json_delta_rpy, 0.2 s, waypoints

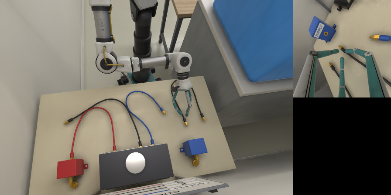R 597 -15 911, 69 -13 -71, -70 12 -71, 26, tips 0 -19 199, 17 10 199, -17 10 199. Base. Camera 731 -354 1716, -35 21 -91, 42 90 5

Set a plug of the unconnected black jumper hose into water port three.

{"arm": {"position": {"x": 1.1, "y": -0.5, "z": -2.5}, "rotation": {"roll": 0.2, "pitch": 0.0, "yaw": 0.1}, "thumb": {"thumb_x": 0.0, "thumb_y": 0.6, "thumb_z": 0.4}, "index": {"index_x": 0.3, "index_y": 0.1, "index_z": 0.1}, "middle": {"middle_x": -0.3, "middle_y": 0.1, "middle_z": 0.1}}, "base": {"forward": 0.1, "left": 0.0, "turn_left": 0.0}}
